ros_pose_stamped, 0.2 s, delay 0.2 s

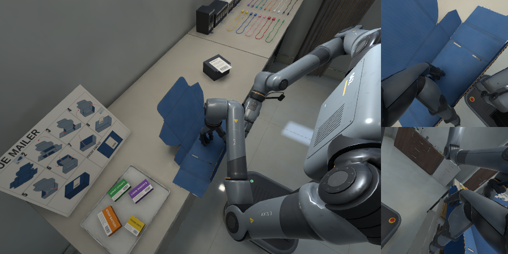R 314 -88 849, 3 21 -98, 2 98 21, 96, tips 17 -13 122, 29 106 124, 6 107 124, -18 108 121. L 390 37 851, -57 11 -81, -80 13 58, 96, tips 17 13 122, 29 -105 124, 6 -106 124, -18 -107 121. Base. Camera 269 418 1565, 31 -45 -84, -85 -52 -4
right_pose: {position: {x: 0.3140, y: -0.0884, z: 0.8490}, orientation: {x: 0.011, y: 0.994, z: 0.106, w: 0.014}}
right_gripper: {position: 0.0960}
right_thumb: {thumb_x: 0.0171, thumb_y: -0.0130, thumb_z: 0.1219}
right_index: {index_x: 0.0290, index_y: 0.1058, index_z: 0.1236}
right_middle: {middle_x: 0.0056, middle_y: 0.1073, middle_z: 0.1243}
right_ring: {ring_x: -0.0181, ring_y: 0.1078, ring_z: 0.1209}
left_pose: {position: {x: 0.3904, y: 0.0367, z: 0.8506}, orientation: {x: 0.615, y: -0.727, z: -0.238, w: 0.192}}
left_gripper: {position: 0.0960}
left_thumb: {thumb_x: 0.0173, thumb_y: 0.0127, thumb_z: 0.1219}
left_index: {index_x: 0.0290, index_y: -0.1052, index_z: 0.1238}
left_middle: {middle_x: 0.0056, middle_y: -0.1061, middle_z: 0.1237}
left_ring: {ring_x: -0.0179, ring_y: -0.1066, ring_z: 0.1214}
base: {forward: 0.0000, left: 0.0000, turn_left: 0.000}

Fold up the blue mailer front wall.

right_pose: {position: {x: 0.3515, y: -0.0903, z: 0.8397}, orientation: {x: 0.026, y: 1.000, z: 0.003, w: -0.002}}
right_thumb: {thumb_x: 0.0170, thumb_y: -0.0130, thumb_z: 0.1220}
right_index: {index_x: 0.0291, index_y: 0.1062, index_z: 0.1234}
right_middle: {middle_x: 0.0056, middle_y: 0.1080, middle_z: 0.1251}
right_ring: {ring_x: -0.0179, ring_y: 0.1106, ring_z: 0.1195}
left_pose: {position: {x: 0.3884, y: 0.0377, z: 0.8379}, orientation: {x: 0.608, y: -0.723, z: -0.252, w: 0.210}}
left_thumb: {thumb_x: 0.0174, thumb_y: 0.0125, thumb_z: 0.1218}
left_index: {index_x: 0.0290, index_y: -0.1067, index_z: 0.1236}
left_middle: {middle_x: 0.0056, middle_y: -0.1321, middle_z: 0.1167}
left_ring: {ring_x: -0.0180, ring_y: -0.1070, ring_z: 0.1210}
base: {forward: 0.0002, left: 0.0000, turn_left: 0.000}
